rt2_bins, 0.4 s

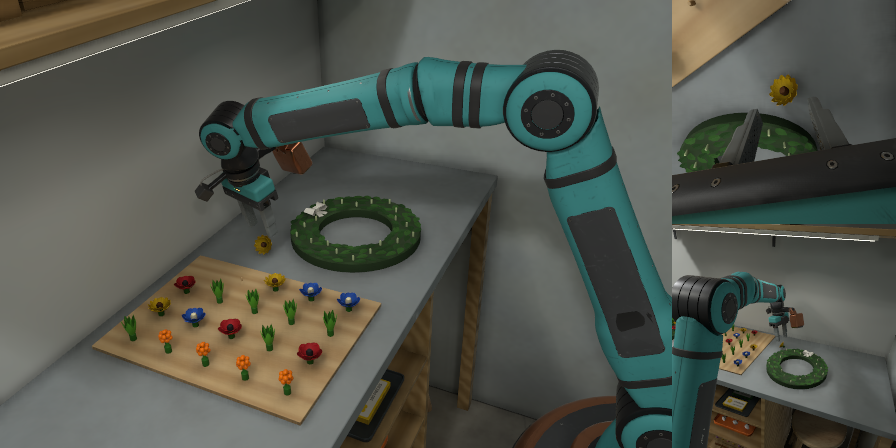R 820 155 65, -3 -22 -98, 99 -12 0, 52. Camera 36 915 692, 53 -68 -51, -80 -60 -4

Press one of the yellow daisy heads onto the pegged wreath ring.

0 127 130 135 100 130 173 135
